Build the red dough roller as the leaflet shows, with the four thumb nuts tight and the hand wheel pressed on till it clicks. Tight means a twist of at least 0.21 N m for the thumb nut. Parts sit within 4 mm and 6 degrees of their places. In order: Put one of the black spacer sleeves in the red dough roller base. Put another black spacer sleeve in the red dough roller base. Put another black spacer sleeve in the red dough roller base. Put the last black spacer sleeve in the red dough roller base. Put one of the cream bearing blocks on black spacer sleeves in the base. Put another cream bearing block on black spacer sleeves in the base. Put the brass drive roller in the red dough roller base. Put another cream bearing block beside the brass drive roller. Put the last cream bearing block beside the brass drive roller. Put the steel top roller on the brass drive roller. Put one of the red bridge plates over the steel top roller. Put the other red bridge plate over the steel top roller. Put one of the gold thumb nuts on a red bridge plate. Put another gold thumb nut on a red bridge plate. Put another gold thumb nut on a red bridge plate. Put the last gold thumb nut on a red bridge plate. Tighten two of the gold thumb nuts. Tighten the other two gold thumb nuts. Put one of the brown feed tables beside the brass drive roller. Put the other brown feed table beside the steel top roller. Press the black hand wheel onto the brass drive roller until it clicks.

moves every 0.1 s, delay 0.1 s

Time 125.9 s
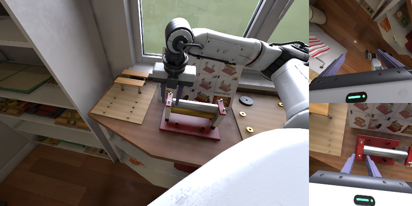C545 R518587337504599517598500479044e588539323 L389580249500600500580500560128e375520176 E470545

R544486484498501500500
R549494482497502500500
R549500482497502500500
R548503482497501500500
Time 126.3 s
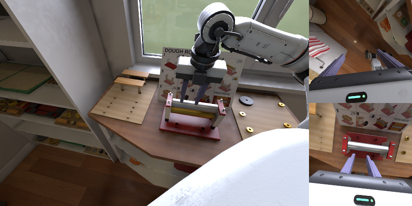C545 R538584330503599514597500477044e607538310 L389580249500600500580500560128e375520176 E470545

R549504482497501500500
R549504482496502500500
R549504482496502500500e533501444
R549504482497502500500
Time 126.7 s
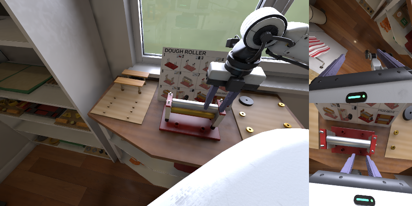C545 R557585323503600509597500475044e621537292 L389580249500600500580500560128e375520176 E470545

R548504483497502500500
R549505483497502500500
R549509485497502500500e508496441
R548513489497502500500e503493448
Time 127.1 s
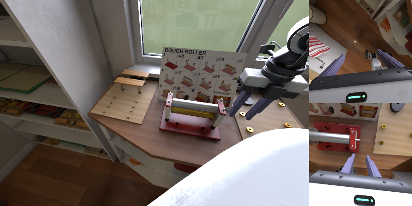C545 R581588314501600505596500472044e631537258 L389580249500600500580500560128e375520176 E470545

R547518495497502500500
R544525500497502500500
R538532507498501500500
R532537514499501500500
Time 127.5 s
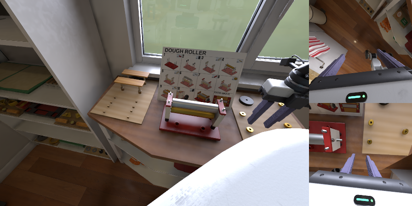C545 R600599314500600500595500470044e630535245 L389580249500600500580500560128e375520176 E470545

R525538518e501504510
R519537520e501505517
R514532519e501504517
R511525515e501505513
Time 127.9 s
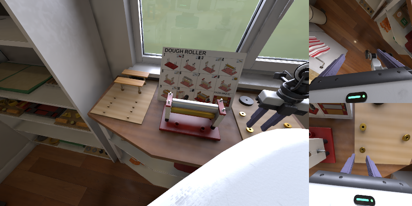C545 R609615322499600499595500469044e631537251 L389580249500600500580500560128e375520176 E470545

R507516510e500502509
hold
hold
hold
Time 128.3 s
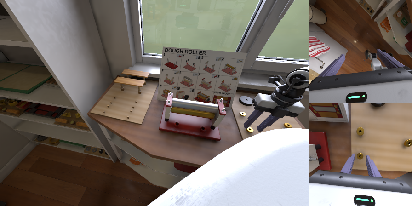C545 R611619324500600500595500469044e631537253 L389580249500600500580500560128e375520176 E470545

hold
R499507500
R499513500
R500513500
